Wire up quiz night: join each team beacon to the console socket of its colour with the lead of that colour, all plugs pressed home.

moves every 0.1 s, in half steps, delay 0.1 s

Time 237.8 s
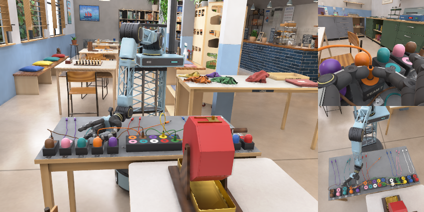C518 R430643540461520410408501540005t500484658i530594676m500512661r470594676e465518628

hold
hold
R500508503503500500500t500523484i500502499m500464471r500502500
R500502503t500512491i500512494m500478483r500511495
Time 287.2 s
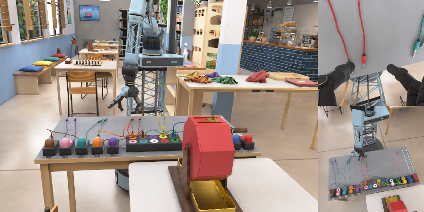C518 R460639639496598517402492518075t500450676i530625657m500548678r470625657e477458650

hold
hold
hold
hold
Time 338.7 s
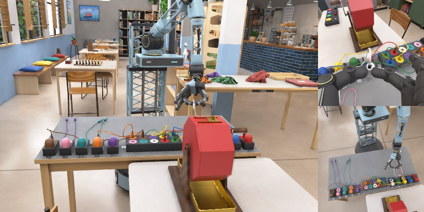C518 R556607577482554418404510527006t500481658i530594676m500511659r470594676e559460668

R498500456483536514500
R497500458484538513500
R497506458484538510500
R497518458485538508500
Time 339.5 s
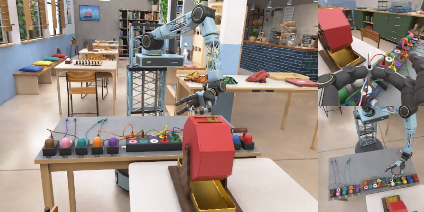C518 R554614560438533429426505567006t500481658i530594676m500511659r470594676e575490661

hold
hold
hold
R501532493
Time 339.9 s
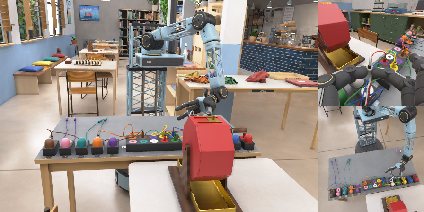C518 R553619558436531430427505569006t500481658i530594676m500511659r470594676e576496659

R502562489
R500574487
R502558489
R500532494
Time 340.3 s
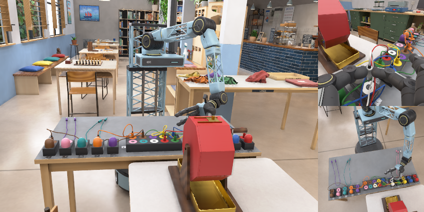C518 R554630556436531430428505569006t500481658i530594676m500511659r470594676e577508655

hold
R500502500
hold
hold
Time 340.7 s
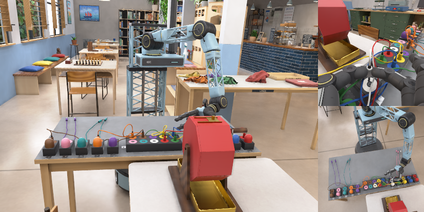C518 R554633556436531430427505569006t500481658i530594676m500511659r470594676e577510655

R500506500507500501500t500511494i500505497m500483489r500506498
R498512499513500500500t500519488i500507497m500473479r500507497
R497516497511500502500t500524484i500504498m500466471r500504499
R500520497507500501500t500524483i500499501r500498501e500512497
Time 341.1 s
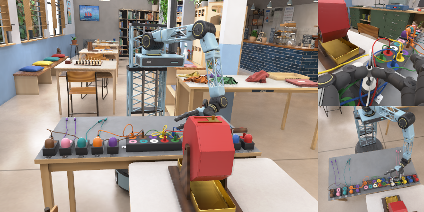C518 R554634556436534431427502569006t500481659i530598674m500510659r470599674e576509654

R500522500t500526481i500496502m500465472r500496502
R500522500i500496502
R497524503t500527481r500497501
R499524502
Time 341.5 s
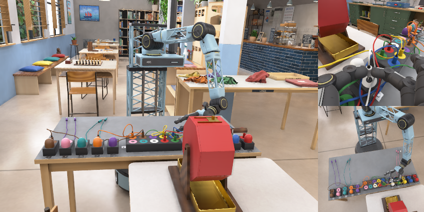C518 R554639555436536432427500569005t500481659i530596676m500510660r470597675e576513653

R499518502
Rt500527480i500499500m500464470
hold
hold
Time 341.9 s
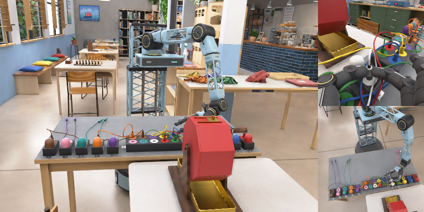C518 R554640555436536432427501569005t500482660i530595676m500510660r470595676e576514653

Rt500526482i500502499m500466473r500502499
Rt500516489i500512494m500479485r500513494
R497506500t500503497i500522487m500499497r500522487
R497504500t500497499i500521487m500508500r500519488
R498500499513496498500t500497499i500516489m500509500r500516489
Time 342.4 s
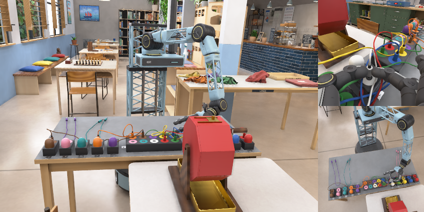C518 R554640555436536432427501569006t500482659i530610668m500511660r470610668e576514653

R497494497524492494500t500496499i500511492m500509501r500511491
R495490493531490492500m500504500r500507494
R497492495531490492500t500498499m500501500
R497490495531490492500m500499500
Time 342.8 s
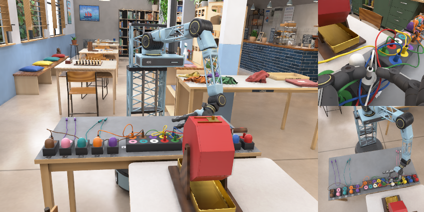C518 R553639555442551436423492564018t500479657i530623658m500520660r470624657e568504650

R498490496530490489500t500500501i500502498
R497488495530490489500t500501501i500502498
R497490495529492491500
R498494496519494493500
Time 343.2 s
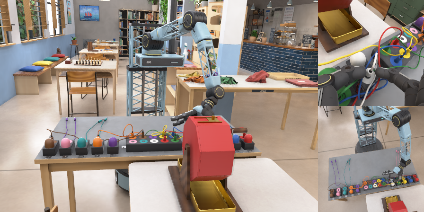C518 R553638554450567445418485556017t500479658i530623659m500519660r470624657e557494646

R500498497508498497500
R502500501
hold
hold
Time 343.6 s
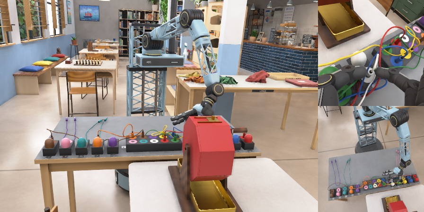C518 R553637554452569447418484554016t500479658i530623659m500519660r470624657e554493645

hold
R498500499t500501500i500502498m500498500
R496502499t500504500m500495500
Rt500505500
R497504500m500495500
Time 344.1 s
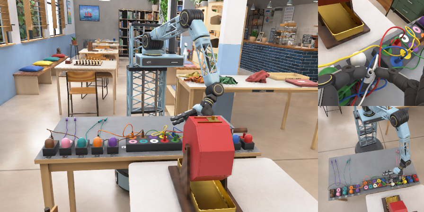C518 R553638553452569447418485554014t500480658i530622659m500517660r470624657e554493645

R500504500t500504500m500495500
R499506502t500505499m500495500
R498510499t500502498m500496498
R498518499t500512493i500500499m500482489r500496504
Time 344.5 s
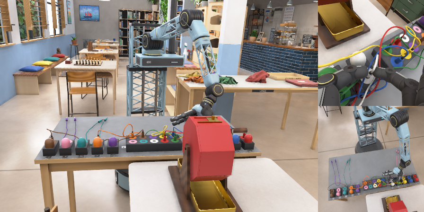C518 R553638553452569447418485555007t500483659i530622660m500513661r470624657e554493644

R498524499t500520486i500497503m500470478r500493506
R500528500t500524483i500493505m500465472r500493506
R500530503t500523484i500493505m500466473r500492506
R502532504i500492506r500492506
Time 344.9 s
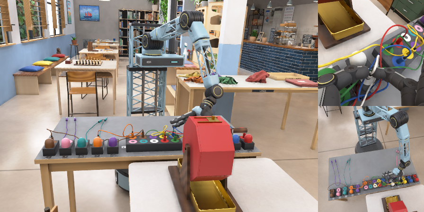C518 R552641553452569446418485555002t500485657i530617664m500510658r470619662e554496644

R502526507t500522485i500492505m500468475r500492506
Ri500492505m500468476r500492505
Rr500492505
Ri500494503r500492505
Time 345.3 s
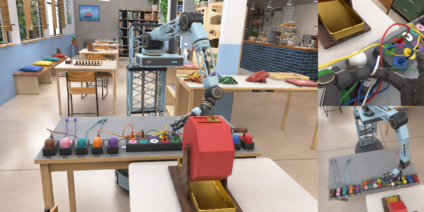C518 R552642552452569446418486555000t500486656i530607671m500509657r470609669e554497643

Ri500494503r500492504
R504526511
R504530511i500495503
Ri500495502r500496502
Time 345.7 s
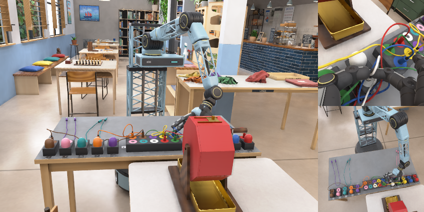C518 R552642552452570446418486555000t500486656i530600674m500509657r470599675e554497643

hold
hold
hold
R505516510t500519490i500499500m500471482r500501499
R505502510t500503506i500510495m500490502r500512493
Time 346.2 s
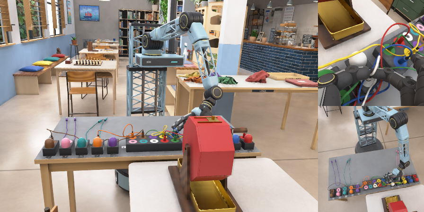C518 R552642552452570446418486555000t500487656i530597675m500509657r470595676e553497643

R505498510t500480517i500520488m500519517r500520489
R505494510t500465518i500520487m500534517r500522486
R511478515t500462513i500516489m500541513r500516488
R520452520502500501500t500462507i500511491m500526506r500506495e507458519
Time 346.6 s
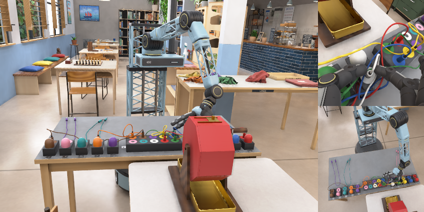C518 R553641555452570447417485554034t500474670i530616664m500531675r470617664e554494645

R534434532507500498500t500468502m500510502e498438524
R545428549514498496500t500493499
R554424563518496494500t500506499i500501499r500505496
R556428567519494493500t500509500r500505496
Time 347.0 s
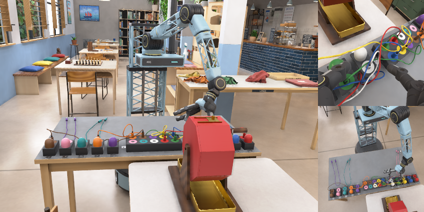C518 R561627562454574450416483552083t500442675i530625657m500548678r470619662e552480650

R547450562516492490500r500505496
R537474555513492488500r500503497
R528496550509490487500t500502500
R525506548506490484500
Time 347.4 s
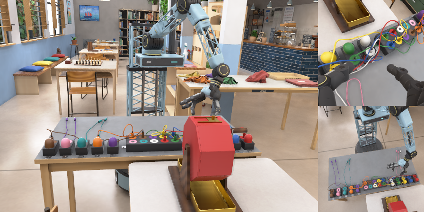C518 R570619574462581455412485546076t500449676i530625657m500548678r470623658e548469654

R521508547507490482500
R520508544508492481500
R520510544508492481500
R522510548510492479500
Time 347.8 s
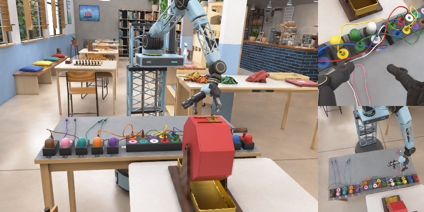C518 R575621583476587457408494539075t500450676i530625657m500548678r470624657e545464656

R522510548511494481500
R519508543510496482500
R520510544511496481500
R524510549513496479500
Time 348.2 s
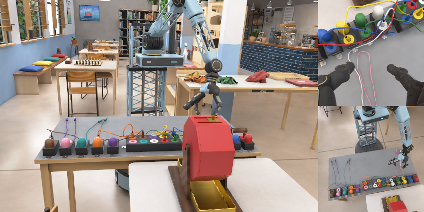C518 R579622591488591461407503536075t500450676i530625657m500548678r470624657e542461657

R519510545511496481500
R517510541510496482500
R522510545511496481500e492492503
R524510549511496478500e493490505
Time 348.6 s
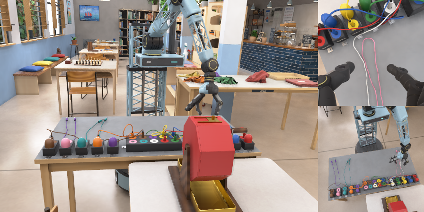C518 R584625601501594467407513534075t500450676i530625657m500548678r470624657e538459657

R521510547510496479500e496492505
R519510540510498482500e502496504
R518510537512498484500e505498504
R519510540510498482500e482504490
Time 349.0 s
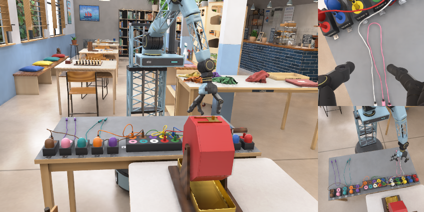C518 R590627611516595474409524533075t500450676i530625657m500548678r470624657e539457659

R516510540510498482500e445514466
R514510539513500482500e421524448
R516508537514500480500e421528448
R520510541517498480500e427532453
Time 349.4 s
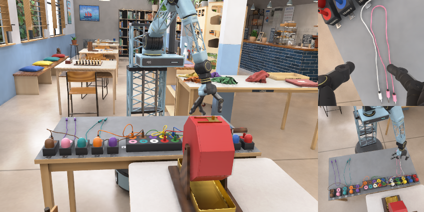C518 R593628618526595480411531534075t500450676i530625657m500548678r470624657e530459654

R522510545518496479500e437534459
R518508537518498482500e461528472
R517508536520496486500e496514489
R521510537522496487500e534504506
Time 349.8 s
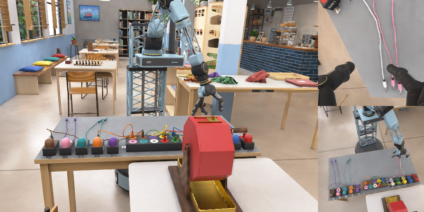C518 R598630627540592493416539538075t500450676i530625657m500548678r470624657e519465646

R521510537523494491500e565494522
R524510536525490492500e590496533
R521508537525486495500e593500533
R518508528521488500500e577506527
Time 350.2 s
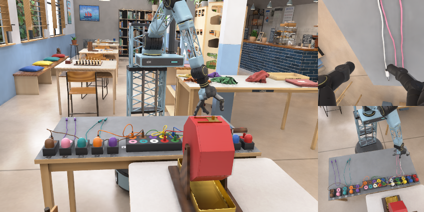C518 R602632634545589507417539540075t500450676i530625657m500548678r470624657e529465649

R515506526519486506500e573508526
R519508533518478513500e585514533
R524508536516472519500e592516540
R523508535512470523500e597518547
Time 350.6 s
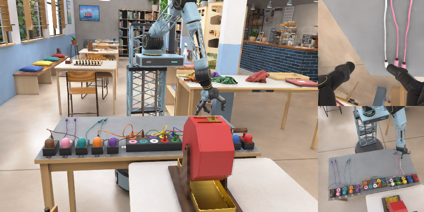C518 R605633640541588525412531535075t500450676i530625657m500548678r470624657e545466654

R519510533509470526500
R518516534508468525500
R516518530506474521500
R508512515502486513500
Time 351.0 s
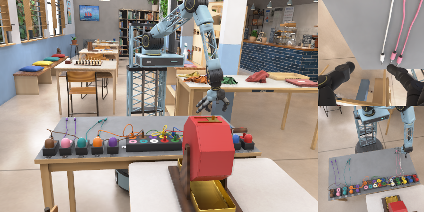C518 R610636649516590539402511515075t500450676i530625657m500548678r470624657e568472666

hold
hold
hold
hold
